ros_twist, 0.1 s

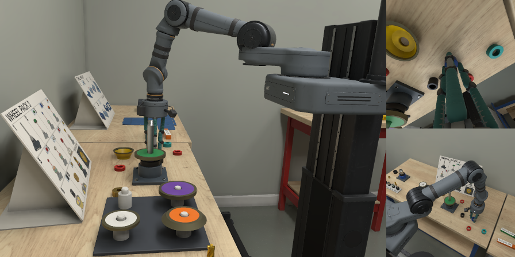R 494 -311 21, 0 0 -100, 0 -100 0, 35. Base. Camera 535 909 403, -15 -96 -23, -99 15 4

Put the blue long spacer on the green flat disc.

twist: {linear: {x: 0.000, y: 0.000, z: 0.120}, angular: {x: 0.00, y: 0.00, z: 0.00}}
gripper: {position: 0.024}
cmd_vel: {linear: {x: 0.000, y: 0.000}, angular: {z: 0.00}}
